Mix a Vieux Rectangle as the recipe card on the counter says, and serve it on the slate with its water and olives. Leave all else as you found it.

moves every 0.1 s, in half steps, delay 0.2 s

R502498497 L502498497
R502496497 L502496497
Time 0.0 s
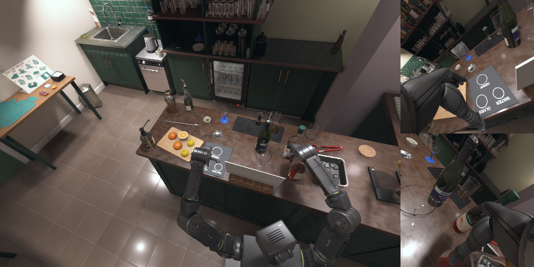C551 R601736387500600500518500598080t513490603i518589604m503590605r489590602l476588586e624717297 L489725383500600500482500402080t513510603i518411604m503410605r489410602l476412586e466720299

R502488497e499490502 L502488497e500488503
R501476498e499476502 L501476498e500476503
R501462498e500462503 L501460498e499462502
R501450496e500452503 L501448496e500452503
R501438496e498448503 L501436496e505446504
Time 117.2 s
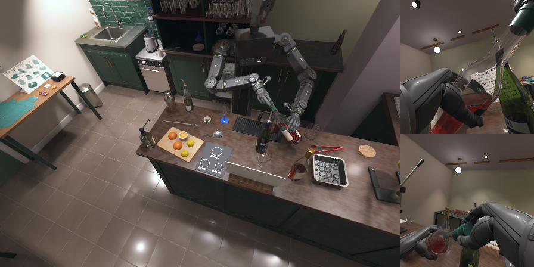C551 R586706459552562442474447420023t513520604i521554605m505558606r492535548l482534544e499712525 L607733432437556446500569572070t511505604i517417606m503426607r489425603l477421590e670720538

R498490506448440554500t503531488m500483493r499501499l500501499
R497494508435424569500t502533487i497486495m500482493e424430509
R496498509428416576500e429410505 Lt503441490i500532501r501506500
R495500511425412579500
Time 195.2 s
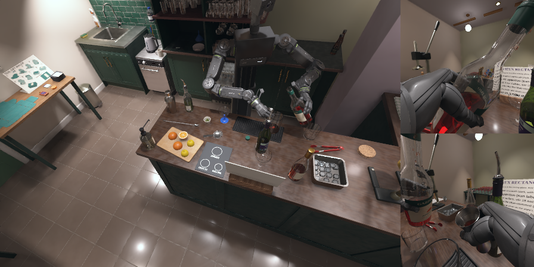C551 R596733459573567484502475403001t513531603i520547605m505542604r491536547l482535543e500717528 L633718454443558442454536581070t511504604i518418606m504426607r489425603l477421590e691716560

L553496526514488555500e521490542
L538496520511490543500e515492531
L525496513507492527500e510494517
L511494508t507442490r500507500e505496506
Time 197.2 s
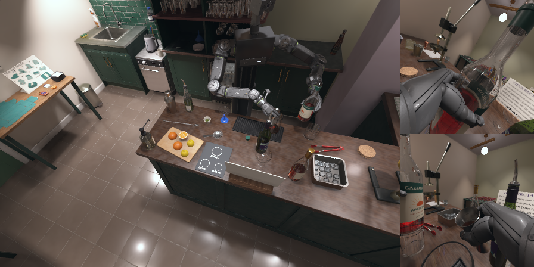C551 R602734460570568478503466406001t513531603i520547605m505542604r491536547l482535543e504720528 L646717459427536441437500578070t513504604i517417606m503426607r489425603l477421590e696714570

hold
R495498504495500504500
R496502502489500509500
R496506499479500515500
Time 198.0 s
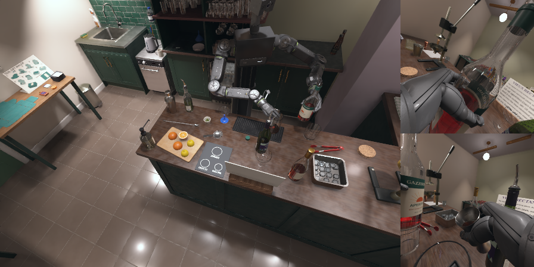C551 R601736459563571469507455411001t513531603i520547605m505542604r491536547l482535543e505722529 L646717459427536441437500578070t513504604i517417606m503426607r488425603l477421590e696714570

R496510499465500524500
R497508500470500520500
R496506502471500519500
R496504505474500518500
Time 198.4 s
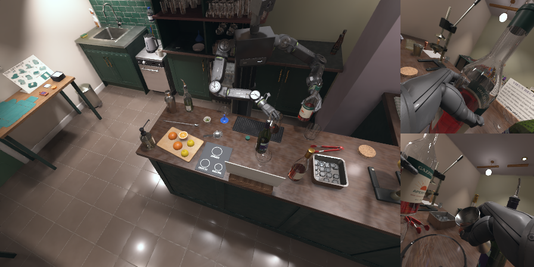C551 R601738458552572454515439422001t513531603i520547605m505542604r491536547l482535543e506724530 L646717459427536441437500578070t513504604i517417606m503426607r488425603l477421590e696714570

R496504505475500517500
R496504505475500517500
R498504503475500517500
R496502505474500518500 Lt506442490i500527501
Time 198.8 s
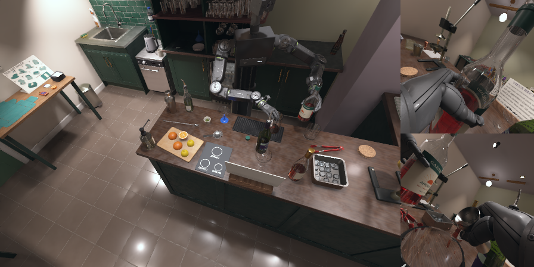C551 R600739457545569444522430431001t513531603i520547605m505542604r491536547l482535543e507726531 L646717459427536441437500578070t513504604i517417606m503426607r488425603l477421590e696715570

R498502506474500518500
R498498506470500520500e507504500
R500494507466500523500
R500492507462500525500
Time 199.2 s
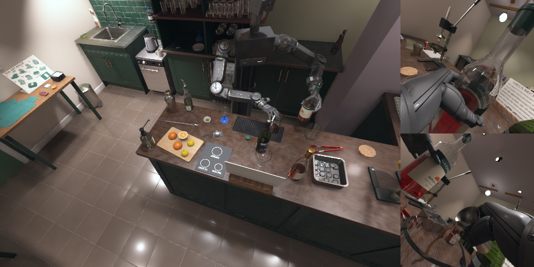C551 R600740457538565434530424442001t513531603i520547605m505542604r491536547l482535543e508728532 L646717459427536441437500578070t512504604i517417606m503426607r488425603l477421590e696715570

R501490508461500526500
R501490508461500526500
R502492511464500526500
R500494510469500522500
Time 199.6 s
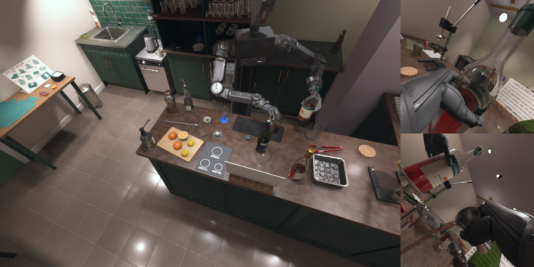C551 R600739457529554421541419459001t513531603i520547605m505542604r491536547l482535543e509729533 L646717459427536441437500578070t512504604i517417606m503426607r488425603l477421590e696715570

R500494507478500516500e504494495
R498496506486500509500
hold
hold
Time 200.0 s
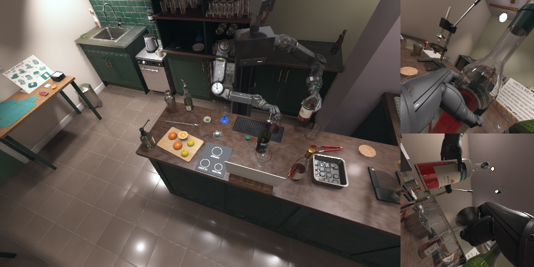C551 R601738458523544413552419472001t513531603i520547605m505542604r491536547l482535543e509729533 L646717459427536441437500578070t512504604i517417606m503426607r488425603l477421590e696715570

R498496503500500500500
hold
hold
hold
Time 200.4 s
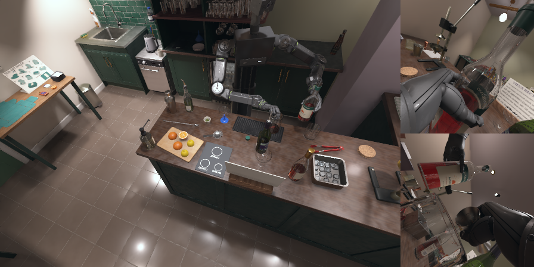C551 R601738458522543412553419474001t513531603i520547605m505542604r491536547l482535543e509729533 L646717459427536441437500578070t512504604i517417606m503426607r488425603l477421590e696715570

hold
hold
hold
hold
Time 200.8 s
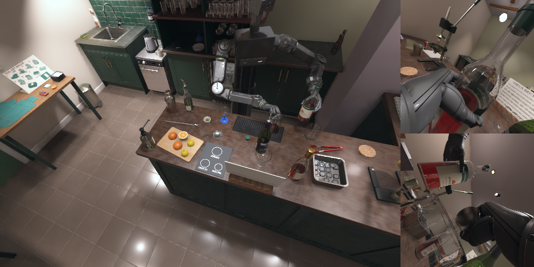C551 R601738458522543412553419474001t513531603i520547605m505542604r491536547l482535543e509728532 L646717459427536441437500578070t512504604i517417606m503426607r488425603l477421590e696715570

hold
hold
hold
hold
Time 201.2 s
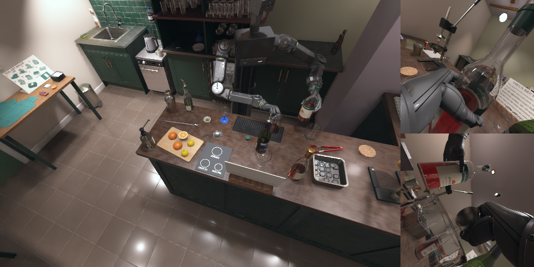C551 R601738458522543412553419474001t513531603i520547605m505542604r491536547l482535543e509728532 L646717459427536441437500578070t512504604i517417606m503426607r488425603l477421590e696715570

R495496504505500496500
R494496501511500491500
R493496500522500484500
R494494498532500476500
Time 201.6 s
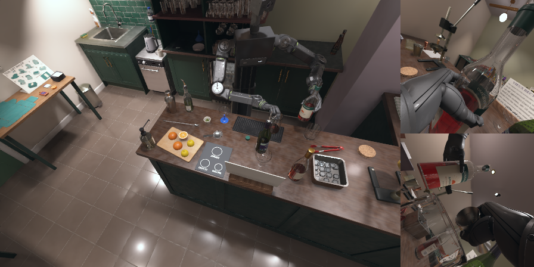C551 R601738458522544413552419473001t513531603i520547605m505542604r491536547l482535543e509728533 L646717459427536441437500578070t512504604i517417606m503426607r488425603l477421590e696715570

R492494497542500469500
R492492497551500463500e495486489
R494488498555500461500e493482485
R496484499557500460500e492478484
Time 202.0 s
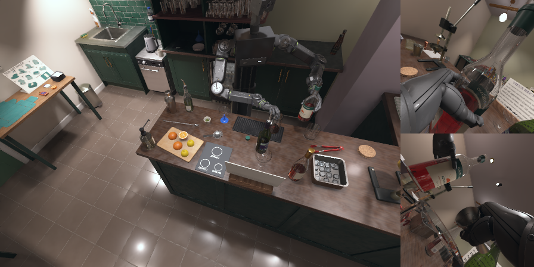C551 R600738457530556423540419457001t513531603i520547605m505542604r491536547l482535543e508728532 L646717459427536441437500578070t512504604i517417606m503426607r488425603l477421590e696715570

R496480502557500460500e492476484
R495476504557500460500e490474483
R493474507557502460500e487472483
R486474512557502460500
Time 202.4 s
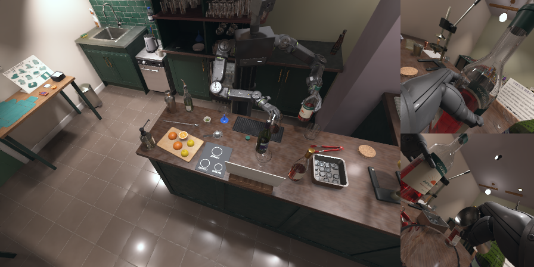C551 R601736457545569443522430432001t513531603i520547605m505542604r491536547l482535543e506724530 L646717459427536441437500578070t512504604i517417606m503426607r488425603l477421590e696714570

R466478523556502457500
R440490535555504458500
R417512556553508457500
R407536573551512458500
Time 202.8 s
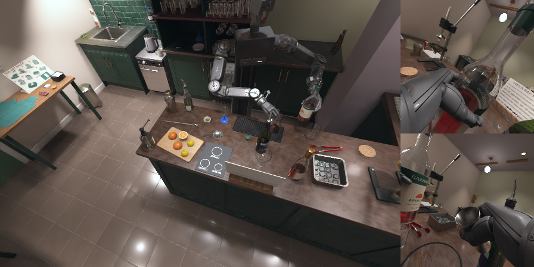C551 R598733460562571466506453412001t513531603i520547605m505542604r491536547l482535543e500721530 L646717459427536442437500578070t512504604i517417606m503426607r488425603l477421590e696715570

R421562591548514458500e426544585
R447582597547516460500
R481592595544514463500
R502594583542514466500
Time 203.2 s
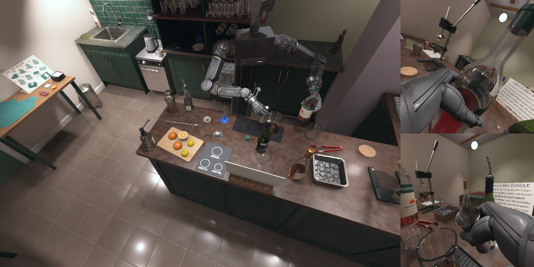C551 R585739472577561481491480402001t513531603i520547605m505542604r491536547l482535543e488728543 L645717459427536442438501578070t512504604i517417606m503426607r488425603l477421590e696714570

R513590561530510475500
R512582538520506482500
R505566521e514526528
R500548510e509514514
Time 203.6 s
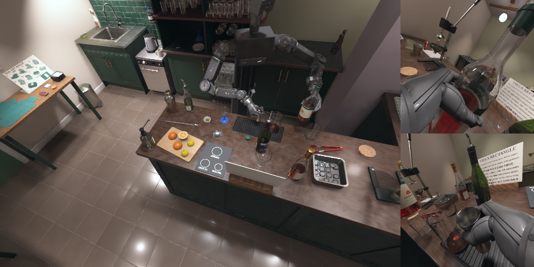C551 R586754485586549487483504402001t513531603i520547605m505542604r491536547l482535543e489738555 L646717459427536441437500578070t512504604i517417606m503426607r488425603l477421590e696714570

R498528506e506506505 Lt508442490i500527501r499504500
Re504502501
R496502505
hold
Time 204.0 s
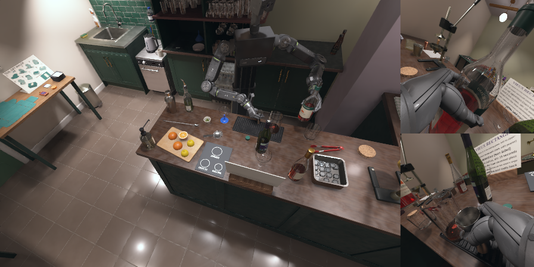C551 R587762486587547488482508402001t513531603i520547605m505542604r491536547l482535543e491740557 L646717459427536441437500578070t512504604i517417606m503426607r488425603l477421590e695714570

Lr500503500
hold
hold
hold
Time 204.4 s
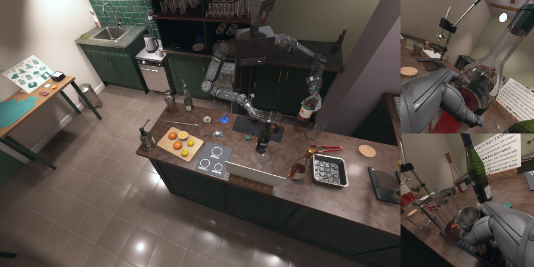C551 R587762486587548488482508402001t513531603i520547605m505542604r491536547l482535543e490740558 L646717459427536441437500578070t512504604i516417606m503426607r488425603l477421590e695714570

hold
hold
hold
R498498503
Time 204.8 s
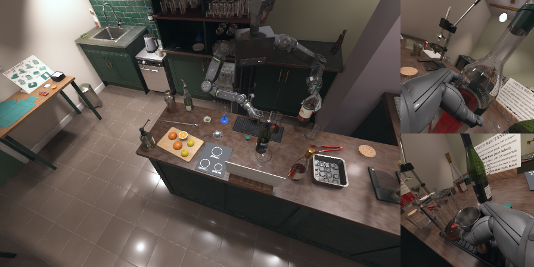C551 R587762486587548488482508402001t513531603i520547605m505542604r491536547l482535543e490740558 L646717459427536441437500578070t512504604i516417606m503426607r488425603l477421590e695714570

R499502502500502500500
R500506503
R502510501
R500512503
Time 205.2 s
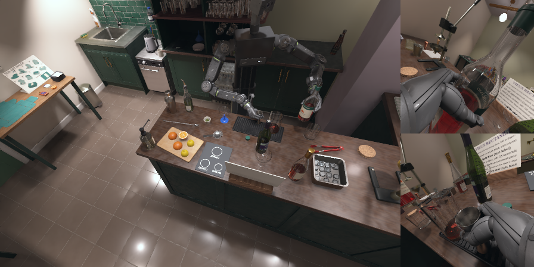C551 R587763486587548488482508402001t513531603i520547605m505542604r491536547l482535543e491740558 L646717459427536441437500578070t512504604i516417606m503426607r488425603l477421590e695714570

R500512503
R499512504
R498512503
R498512503
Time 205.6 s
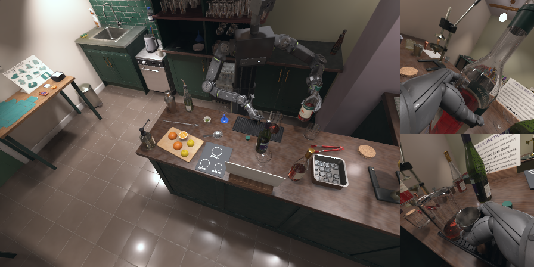C551 R587765486587548487481508402001t513531603i520547605m505542604r491536547l482535543e492741558 L646717459427536441437500578070t512504604i516417606m503426607r488425603l477421590e695714570

R496508502
R498506503
Lt506442490r501503500
R498500503
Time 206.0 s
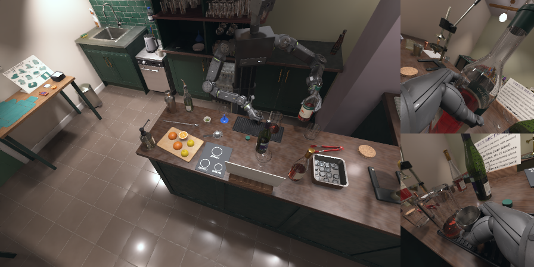C551 R587767486587548487481508402000t513532603i520547604m505541603r491536547l482535543e493742559 L646717459427536441437500578070t512504604i516417606m503426607r488425603l477421590e695714570

hold
hold
Lr500505501
hold
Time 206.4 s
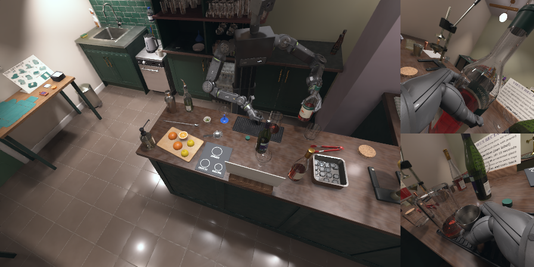C551 R587767486587548487481508402000t513533603i520546604m505541603r491536547l482535543e493742559 L646717459427536441437500578070t511504604i517417606m503426607r488425603l477421590e695714570

hold
Lr500506500
Rt499505498i499498499m500499499
Rt500502500i500499500m500499500
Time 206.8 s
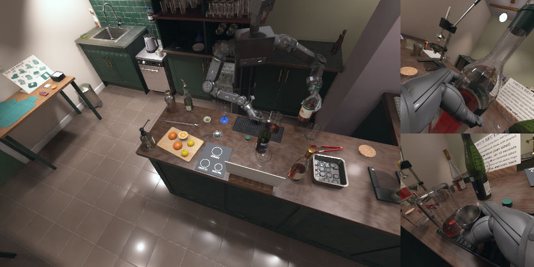C551 R587767486587548487481508402000t513533603i520546604m505541603r491536547l482535543e493742559 L646717459427536441437500578070t511504604i516417606m503426607r488425604l477421590e695714570

Rt500499500i500501500m500501500
Rt500499500i500502500
Rt500499500i500502500m500502500
Rt500498500i500502500m500503500
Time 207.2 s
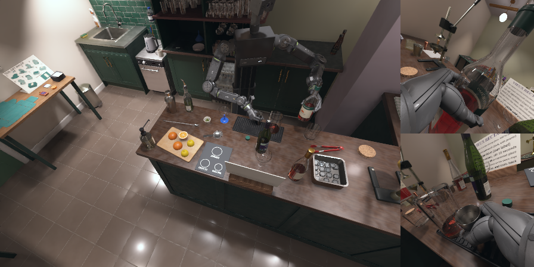C551 R587767486587548487481508402001t513531603i520547605m505541603r491536547l482535543e493742559 L646717459427536441437500578070t511504604i516417606m503426607r488425603l477421590e695714570

Rt500494500i500506500m500507500r500500501l500500501
Rt500486501i500511500m500517501r500499503l500499503
Rt500482502i500516501m500521502
Rt499479501i500519501m500523502r500498505l501498504
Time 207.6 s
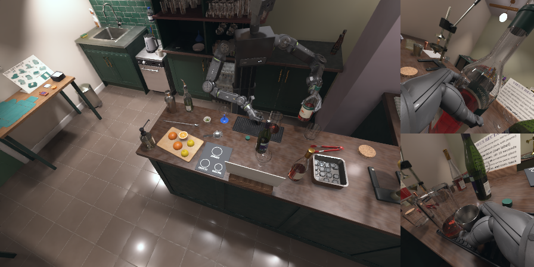C551 R587767486587548487481508402009t513527603i520552604m505546603r491536547l481535543e493742559 L646717459427536441437500578070t511504604i516417606m503426607r488425603l477421590e695714570

Rt499484501i500515501m500517501r500500503l500500503
Rt500492500i500509500r500501503
Rt500497500r500500502l500500501
Rl501500501
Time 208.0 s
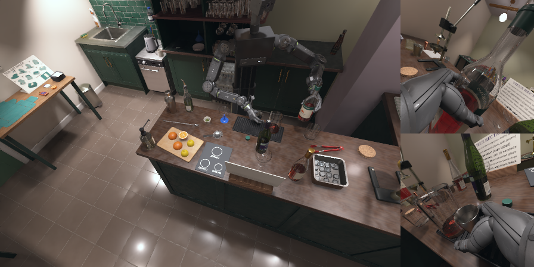C551 R587767486587548487481508402054t512505605i520572606m505572605r491535552l482533548e493742559 L646717459427536441437500578070t511504604i516417606m503426607r488425603l477421590e695714570

Ri500501500
R486492505r500500501l501500501
R474484506r500500501
R454470509
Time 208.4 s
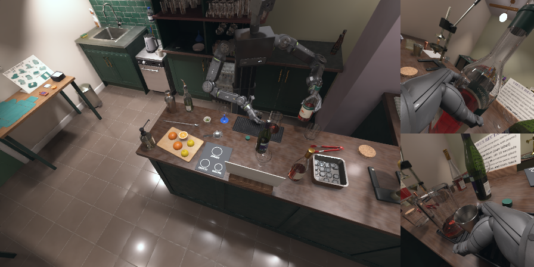C551 R587767486587548487481508402057t512504605i520574605m505574605r491535554l482534549e492742559 L646717459427536441437500578070t511504604i516417606m503426607r488425603l477421590e695714570

R437460511t500502500i500498500m500498500r500499501l500499501
R422456515499502509500t500501500i500499500m500499500e429456505
R415456518496504519500t500506500i500497500m500497500r500499500l500500499e428450504
R416460513493504537500t500503500i500497500l501500500e434442492
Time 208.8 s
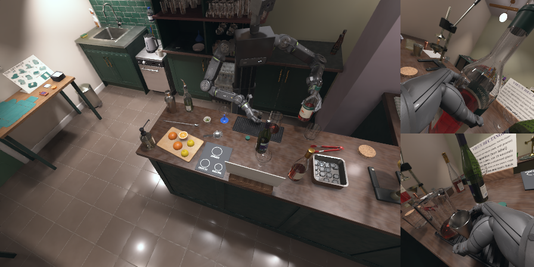C551 R580762487587548487481508402056t512505605i520574606m505573605r491534555l482533550e484737561 L646717459427536442437500578070t511504604i516417606m503426607r488425603l477421590e695714570

R422466505495502551500t500503500i500498500
R437476489495494561500t500500499l500500501 Lt508442490i500527501
R454486472499486566500t500503500i500499500m500498500
R472498453500476564500t500499500m500499500
